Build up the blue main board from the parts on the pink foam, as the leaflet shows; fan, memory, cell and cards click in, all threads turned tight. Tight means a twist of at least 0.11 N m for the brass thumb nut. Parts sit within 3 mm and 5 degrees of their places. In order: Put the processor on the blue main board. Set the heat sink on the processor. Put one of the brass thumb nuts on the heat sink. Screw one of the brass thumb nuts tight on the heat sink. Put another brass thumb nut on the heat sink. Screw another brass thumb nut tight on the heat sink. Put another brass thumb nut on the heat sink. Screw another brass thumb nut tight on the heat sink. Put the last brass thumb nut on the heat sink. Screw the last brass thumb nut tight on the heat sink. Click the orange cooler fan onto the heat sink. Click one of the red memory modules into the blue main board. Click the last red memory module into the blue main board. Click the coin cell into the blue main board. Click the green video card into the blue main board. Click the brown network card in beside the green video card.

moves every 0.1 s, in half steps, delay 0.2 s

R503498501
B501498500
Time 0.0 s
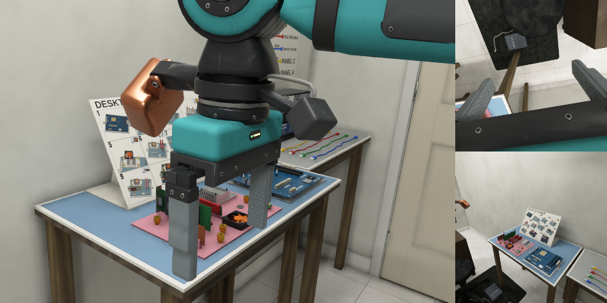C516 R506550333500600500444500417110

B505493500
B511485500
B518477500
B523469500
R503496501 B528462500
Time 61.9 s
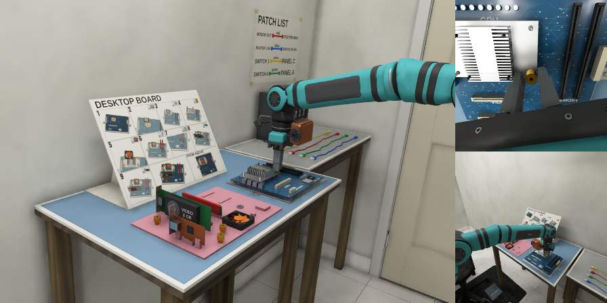C516 R547600543500600500520500598021

R500496498500344500500
R501498498502344501500
R501498498502344501500
R500498497501344501500
R500496497501344502500
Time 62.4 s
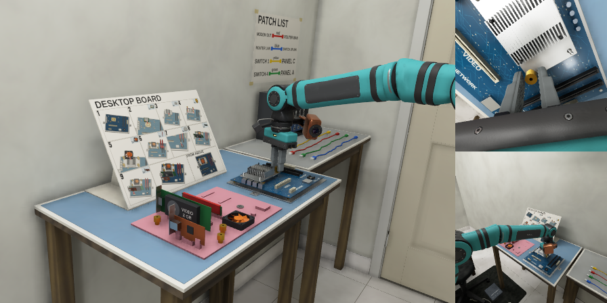C516 R547600544500600499427501569021

R501496497500344500500
R502496498500344500500
R502496498500344500500
R500498498502344502500
R499498497501344503500
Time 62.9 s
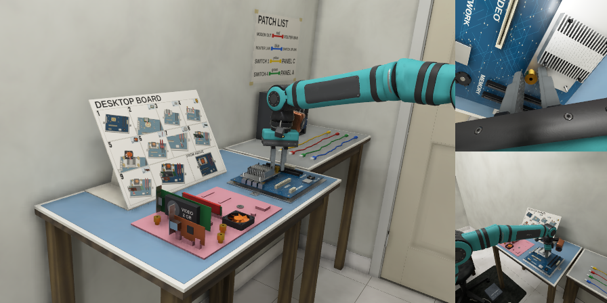C516 R547600544501600499403501474021

R500496497500344503500
R500496497500344500500
R501496497500344500500
R501498497500344500500
R502498498498344500500
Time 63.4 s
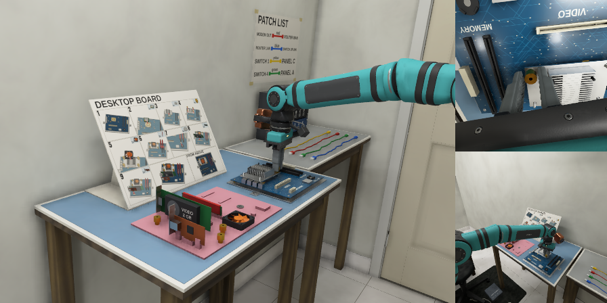C516 R547600544501600500471500404021

R502498498498344502500
R501496498498344501500
R501496498499344502500
R500496497500344500500
R500498497500344500500
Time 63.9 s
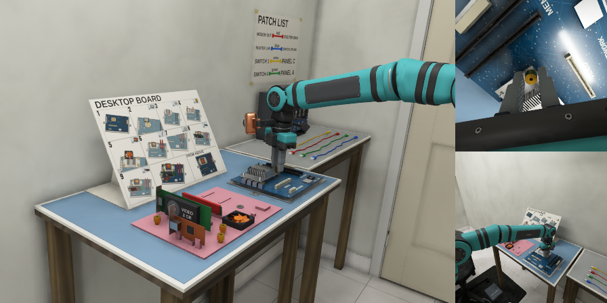C516 R547600544500600500559500419021

R501498497500344500500
R501498497500344500500
R502496498500366500500
R500496498500408500500
hold
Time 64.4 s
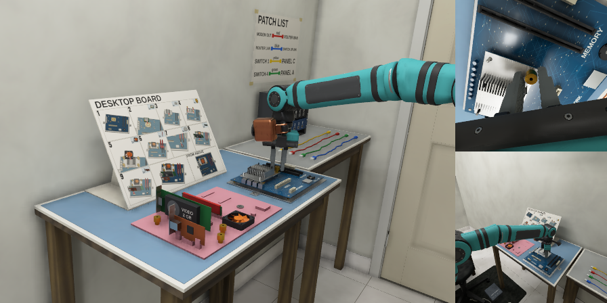C516 R547600544500600500598500518021

hold
hold
hold
hold
R502498496499536497479
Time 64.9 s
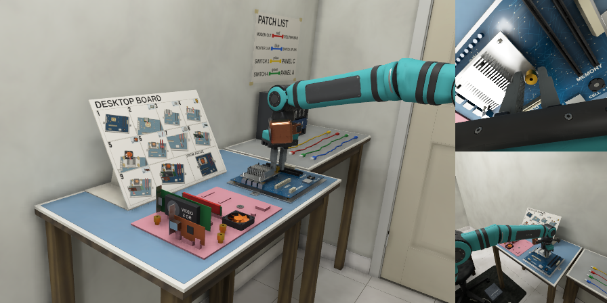C516 R547600544500600500589500546021

R502498496499572497500
R502498496500602500500
R501496496500616500500
R501496496500622500500
R500496496500624500500
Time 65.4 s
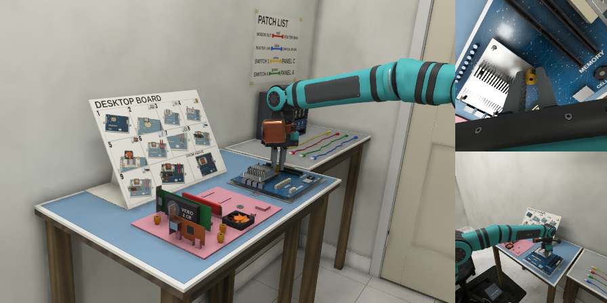C516 R547600544500600500599500514015

R500496498500624500500
R501496498502624499500
R501496497502624499500
R501496497502624499500
R500496497500624500500
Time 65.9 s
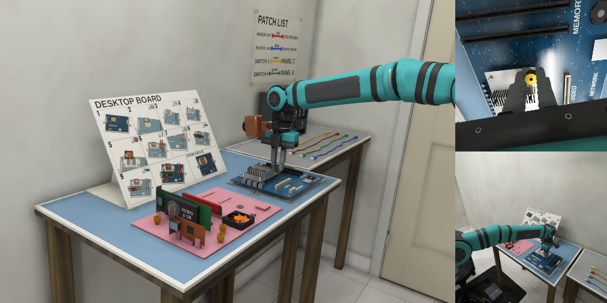C516 R547600544500600500583500445015

R500496497500622500500
R499496497500622500500
R501496498500624500500
R500496498500624500500
R500496498502624500500
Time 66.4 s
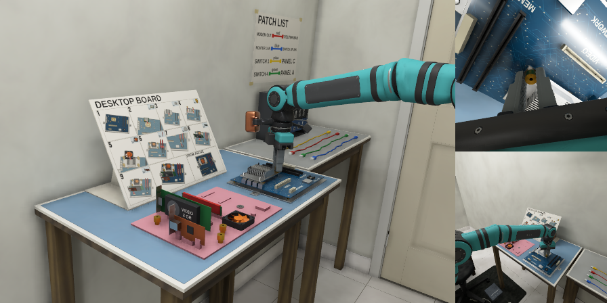C516 R547600544500600500510499400015

R500496498502624498500
R501496497502624499500
R501496497502624499500
R500496497502624499500
R500496497501624499500
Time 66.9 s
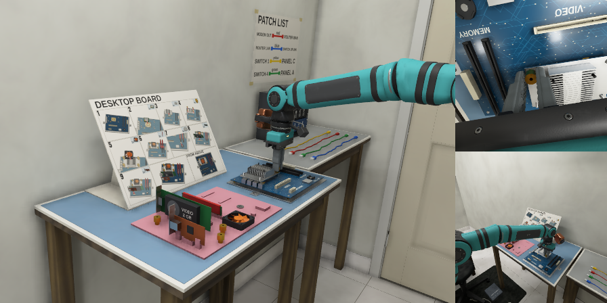C516 R547600544500600500441500419015

R500496497501624498500
R501496498501622498500
R501496498501622498500
R500496498500624500500
R500496498500624500500
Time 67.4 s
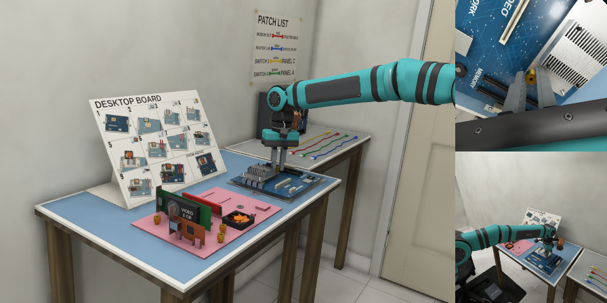C516 R547600544500600500400500495015

R500496498500624500500
R501496497500620500500
R501496497500600500500
R500496497500496500500
hold
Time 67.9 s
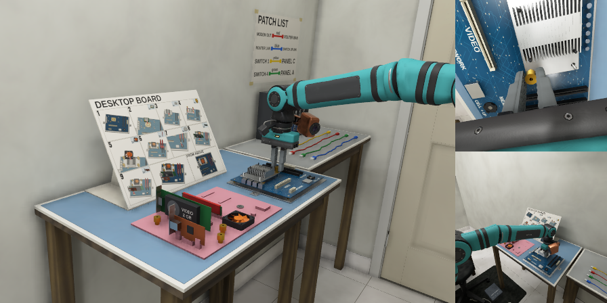C516 R547600544500600500422500562015

hold
hold
hold
R502498499500506500500
R502498499500518500500
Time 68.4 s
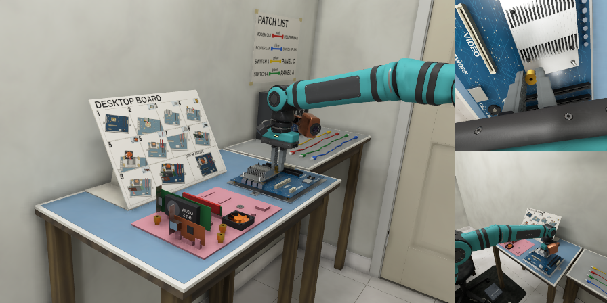C516 R547600544500600500421500562015

R502498499500528500500
R502498499500532500500
hold
hold
R500498497501508499500
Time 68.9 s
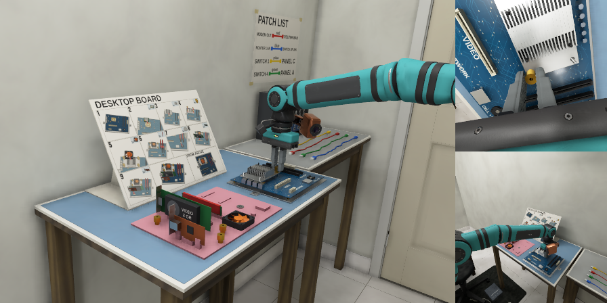C516 R547600544500600500428500570015

hold
hold
hold
R501498499501502501510
R501498499501502501506
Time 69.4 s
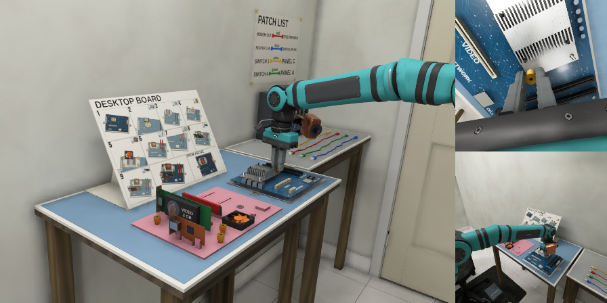C516 R547600544500600500431500573015

hold
R500496497
R500494497
R498482496500500500500
R498466493500496500500
R493444480500484500500
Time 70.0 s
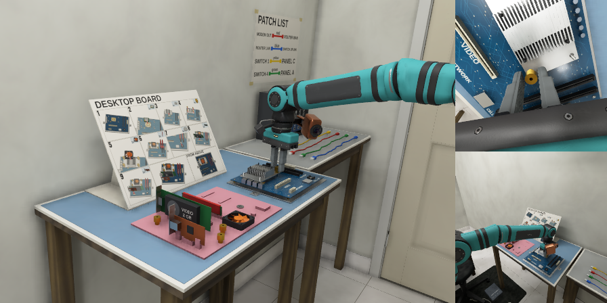C516 R547600544500600501432499573021

R487432461500468500500
R476438436500444500500
R466456410500422500500
R458476394500408500500
R454490386500400500500
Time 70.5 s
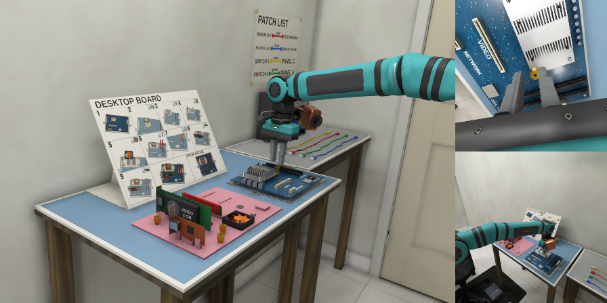C516 R545590538500600500420500560021

R453498382500396500500
R454502383500394500500
R454502381500394500500
R455504383500396500500
R455502381500396500500
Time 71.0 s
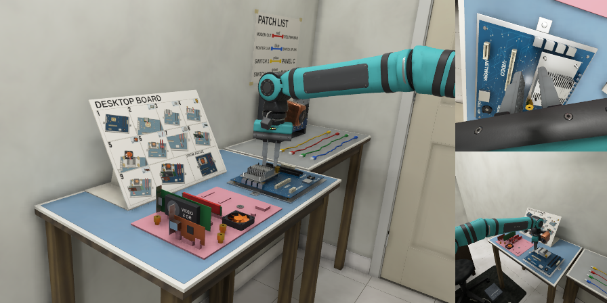C516 R536589517500600500400500499021

R455502383500396500500
R454504382500394500500
R453502381499394502500
R454504382499394502500
R454504383499396501500
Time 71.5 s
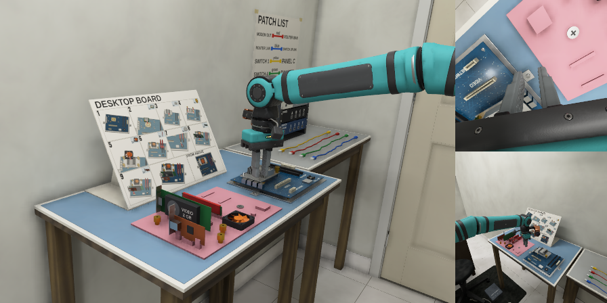C516 R528590497501600501419501441021

R455504383498396501500
R454502383498396501500
R455502382498396501500
R456504383500396500500
R455504384500396500500
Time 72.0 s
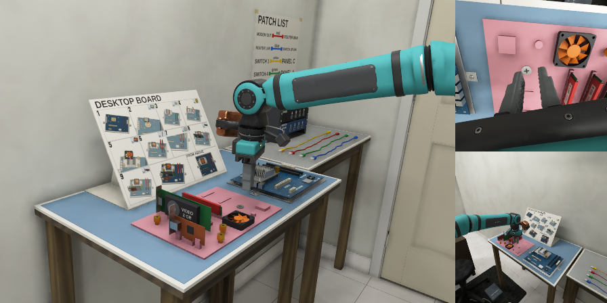C516 R519591475500600501476501403021

R456504388498398500500
R460502401498410500500
R467502417498424499500
R476500436497444501500
R483500456499460502500
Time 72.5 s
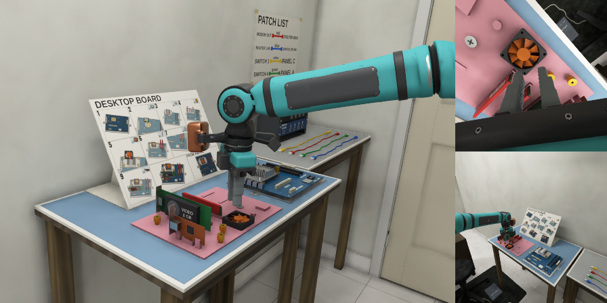C516 R510592452500600501546501411021

R491498476
R497498487499488502500
hold
hold
hold
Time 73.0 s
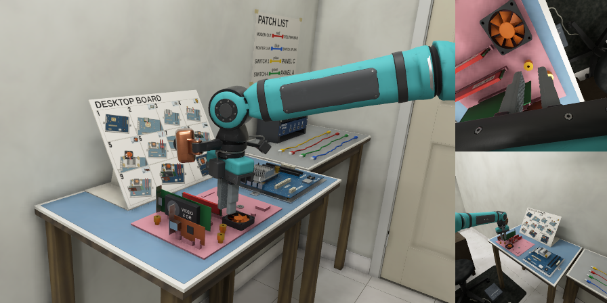C516 R507593445500600501564501423021

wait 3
R503498503
hold
hold
R500508503500500500509
R499518504
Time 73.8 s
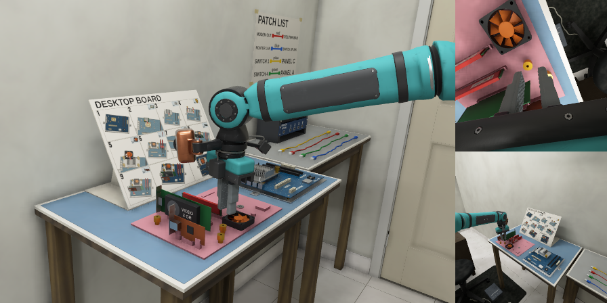C516 R507593445500600500565500424021

R495534506
R495544506500502500500
R496548505
R499546504
R502536501
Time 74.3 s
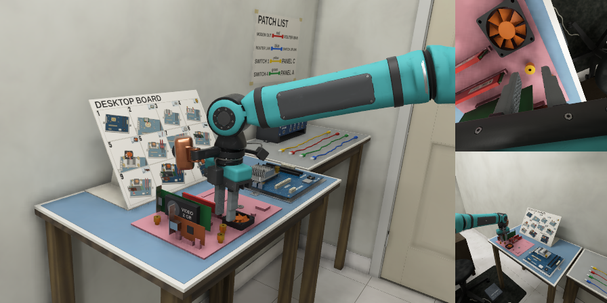C516 R506599446500600500564500424030

R502526501500500500500
hold
hold
R503502500
hold
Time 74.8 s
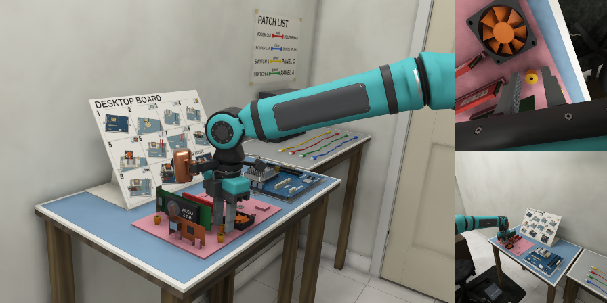C516 R506605447500600500564500423030

R503498500
hold
R502496501500500500470
hold
hold
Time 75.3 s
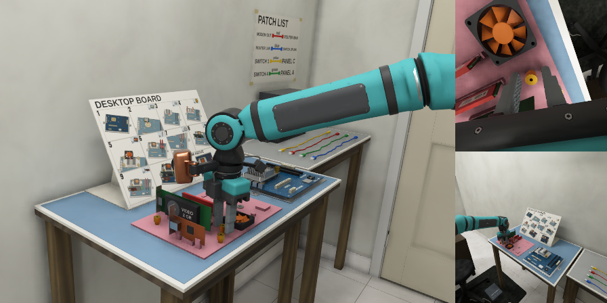C516 R506605446500600500564500423015

hold
R503494500
R503482500
R503466505500496500500
R508446521500488500500
R517432541500476500500
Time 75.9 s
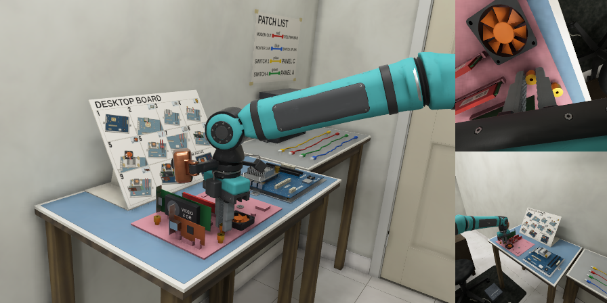C516 R506604447500600500564500423015

R527436574500460500500
R539448604500444500500
R544468626500430500500
R548480637500424500500
R548488641500422500500
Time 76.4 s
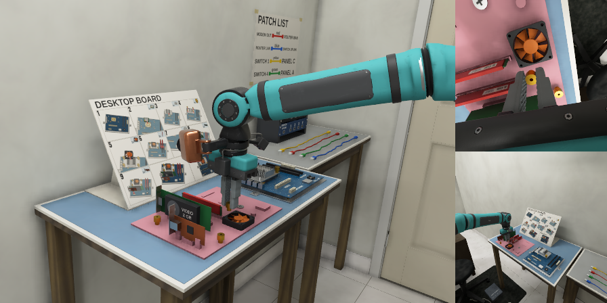C516 R510593460500600500582500443015

R549492642500422500500
R549494642502420499500
R550494644502420499500
R550494643502420500500
R550494642500420498500
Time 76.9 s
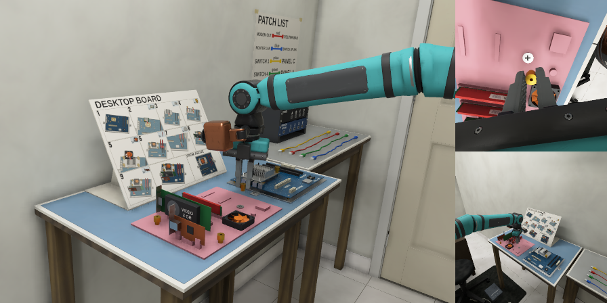C516 R519592487500600500600500491015

R550496641500420498500
R549498636500424498500
R543502621502432500500
R536510601502444501500
R527516572503458499500
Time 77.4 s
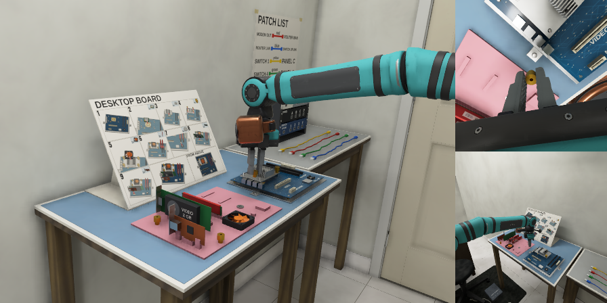C516 R528592513500600499591500541015

R517520545501472498500
hold
R503508509
hold
hold
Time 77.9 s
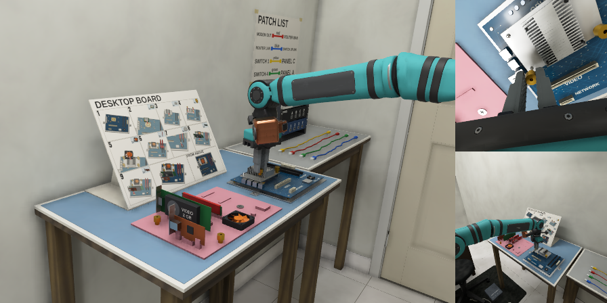C516 R531595523500600500582500557015

R501498498
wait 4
R501496496
hold
hold
R501500496
R501504496
R502508494
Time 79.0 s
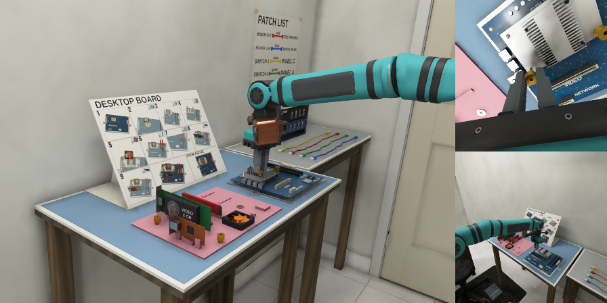C516 R531595522501600500582500558015

R502510497502500501500
R502510497
R501510498
R501510498
R500510497
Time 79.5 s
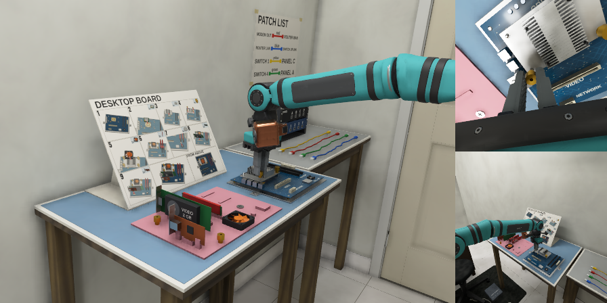C516 R531597522500600501582500558015

R500506497
hold
R501498496
hold
hold
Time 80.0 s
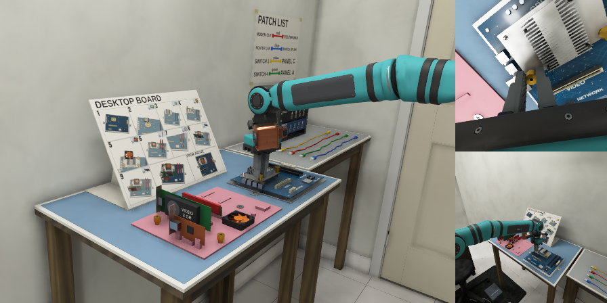C516 R531599522500600501582500558015

R501498496499546502500
R502498497499590502500
R502498497499630502500
R502498496499648502500
R501498496500654500500
R503498494500656500500
R501498494500656502500
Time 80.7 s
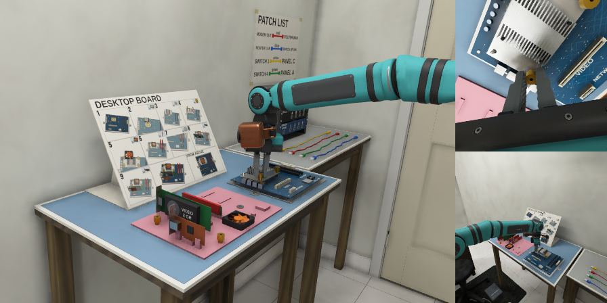C516 R532599522500600501600500509015

R500498494501658502500
R502498495501658502500
R500498494500658500500
R501498493500658500500
R501498494500658500500
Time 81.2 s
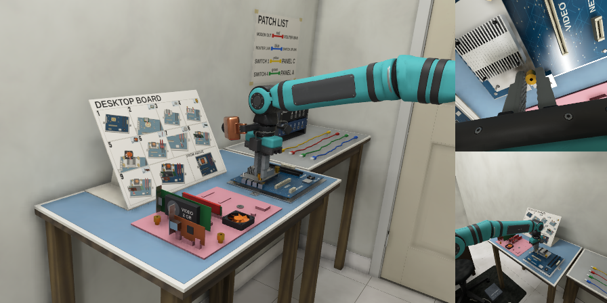C516 R532599522500600500560500420015

R500498494500658500500
R498498494500656502500
R499498494500656502500
R498498494500656500500
R498498494500658500500
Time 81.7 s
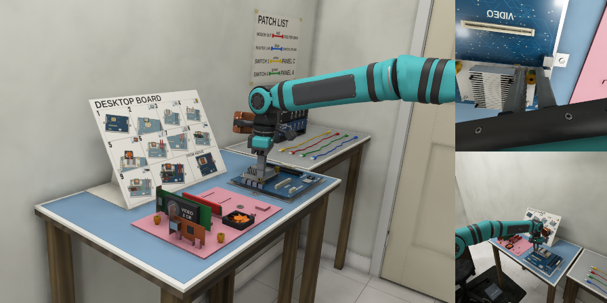C516 R532599522500600500463500407015

R497498494500658500500
R498498496500658500500
R498498495500658500500
R499498496500658500500
R498498496498658500500
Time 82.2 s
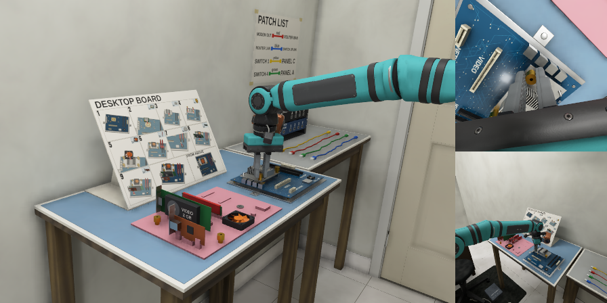C516 R532599522500600501400500492015

R499498496498658501500
R498498496498656501500
R499498498498656501500
R500496497499658502500
R499496497499658502500
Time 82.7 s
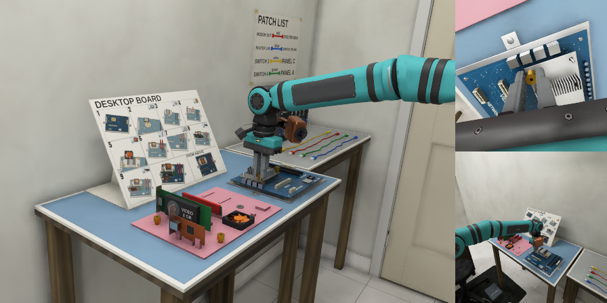C516 R531599522500600501441499581015

R501496498499658502500
R500496498500636502500
R500496498500594502500
hold
hold
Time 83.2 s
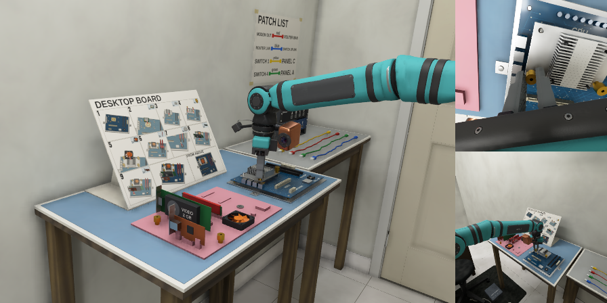C516 R531599522500600501527499596015

hold
hold
R500496496
R500496496500482500510
R502496495500438500506
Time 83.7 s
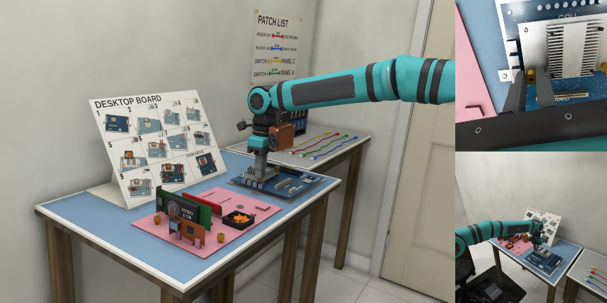C516 R531599522500600501547499588015

R503498496500394500500
R504498498500364500500
R501498498500352500500
R502496498500346500500
R500496498500344500500
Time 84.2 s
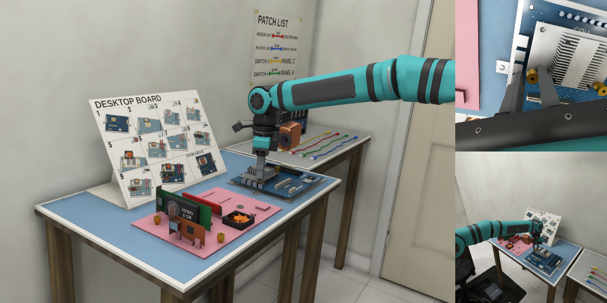C516 R531599522500600500508500600021

R501496498500344500500
R501498498500344500500
R501498499501344499500
R502498499502344499500
R501496497503344501500
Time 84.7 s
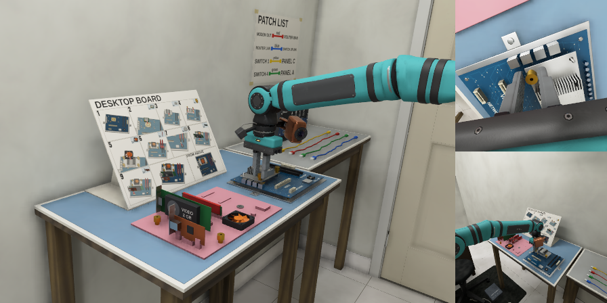C516 R531599522500600500420500560021

R501496498500344502500
R502496498500344502500
R502498498500344500500
R501498498500344500500
R501498498500344500500
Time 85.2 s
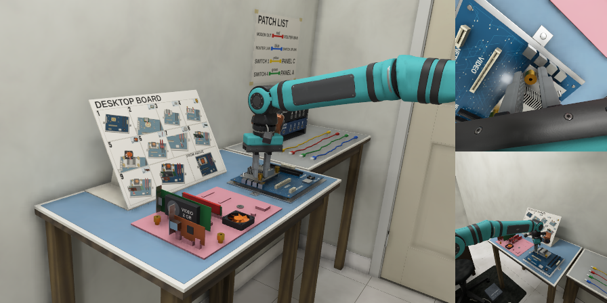C516 R531599522500600500407500463021

R501496499501344501500
R502496499501344502500
R501496497501344502500
R500498498500344500500
R500498498500346500500
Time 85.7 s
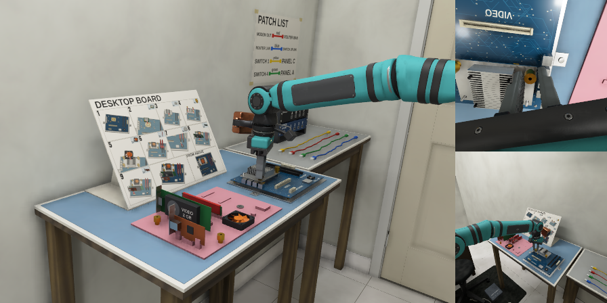C516 R532599522500600500482500402021

R500498500500346500500
R501498498498344499500
R501496498498344499500
R502498499499344498500
R502498499500344500500
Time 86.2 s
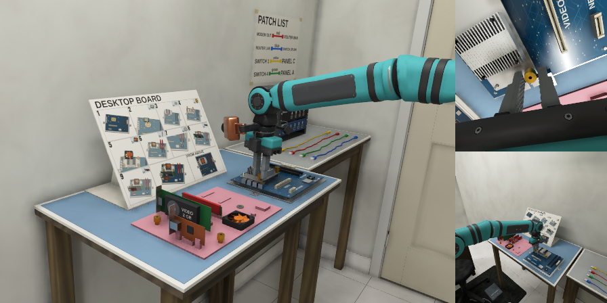C516 R531599522500600501581500441021

R502498499500344500500
R500496498500346500500
R500496498500380498500
hold
R501498498498466499500
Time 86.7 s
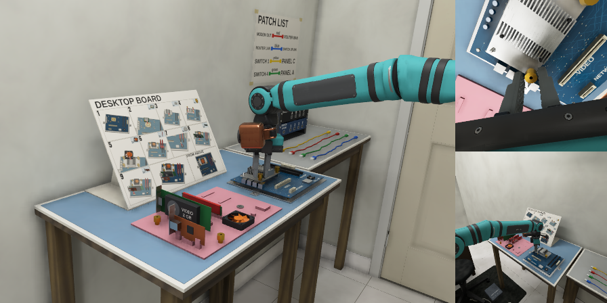C516 R531599522499600501593500537021

hold
R501498498500496500500
hold
hold
R501496498500546500479
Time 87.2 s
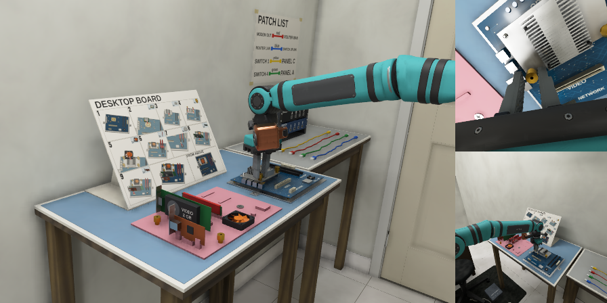C516 R531599522500600500582500557021

R501498498500590500500
R500498500500630500500
R501498498500648500500
R501498498500654500500
R500498498500656502500
